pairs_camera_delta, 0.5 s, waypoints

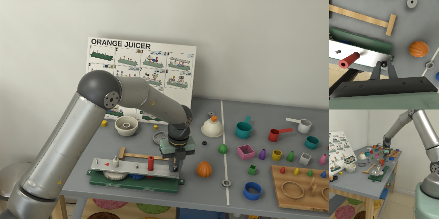R 37 202 1285, -6 80 59, 96 -11 24, 18. Base. Camera 990, 5 -81 -59

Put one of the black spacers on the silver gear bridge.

position x=+0 y=+4 z=+3 rotation rx=+0.0 ry=+0.4 rz=+0.3 grip=+15
